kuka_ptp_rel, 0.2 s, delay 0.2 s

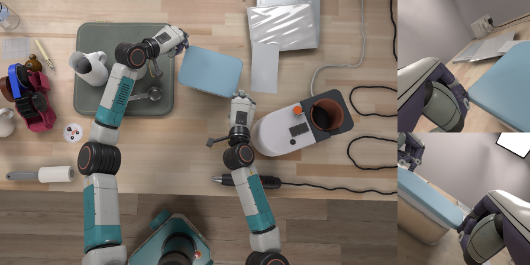R joints 75 -16 -84 49 13 -27 66, 643 345 968, 40 41 -82, 66 49 57, 0, tips 21 45 80, 18 50 118, 6 38 89, -9 32 78, -20 32 71. L joints 49 55 -13 50 85 -53 -31, 644 584 971, 35 -20 -91, -93 -5 -35, 0, tips 21 -45 80, 18 -50 119, 6 -37 89, -9 -31 78, -20 -32 71. Torso joints 397. Camera 407 262 1957, 7 8 -99, 73 -69 0

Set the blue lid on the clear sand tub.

R: PTP_REL {A1 -0.12, A2 -0.12, A3 0.06, A4 -0.08, A5 -0.23, A6 0.04, A7 0.06}
R: SET_index({index_x 0.1, index_y -2.5, index_z -1.1})
L: PTP_REL {A1 -0.29, A2 0.06, A3 0.13, A4 0.16, A5 0.06, A6 0.13, A7 0.00}
L: SET_index({index_x -1.3, index_y -2.6, index_z 0.4})
